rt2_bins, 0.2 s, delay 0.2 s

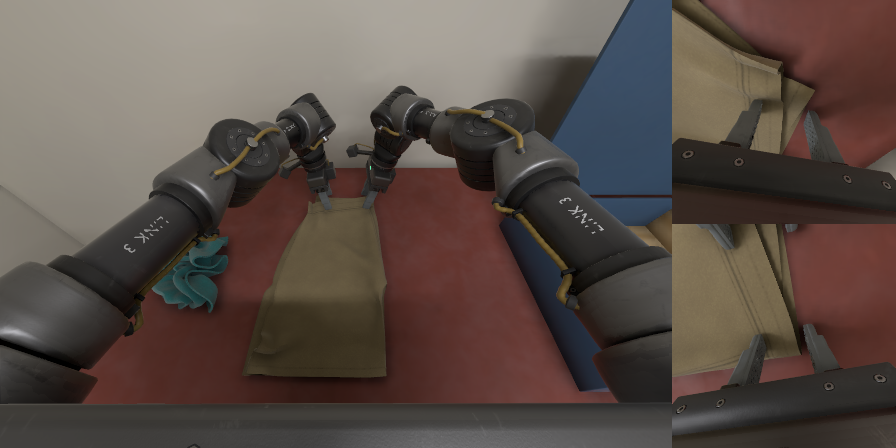R 663 -91 14, -6 24 -97, 100 0 -7, 47. L 662 23 13, -7 -24 -97, 100 0 -7, 52. Base. Head 0 52. Camera 125 0 578, 62 0 -79, 0 -100 0

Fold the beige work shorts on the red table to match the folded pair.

0 128 128 126 128 128 128 147 128 128 125 128 128 128 136 128 128 128 128 128
